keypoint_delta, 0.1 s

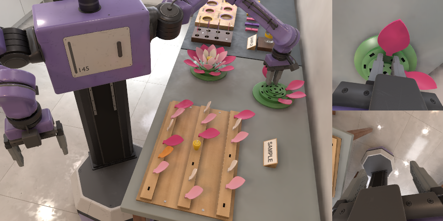R -298 607 460, 0 100 0, -94 0 -35, 94. L 446 798 986, 0 100 -1, 99 0 15, 21. Base. Camera 840, 1 70 71, 100 -1 0

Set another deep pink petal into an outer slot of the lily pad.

R501500500 L500500502506500497496500496 B500500500
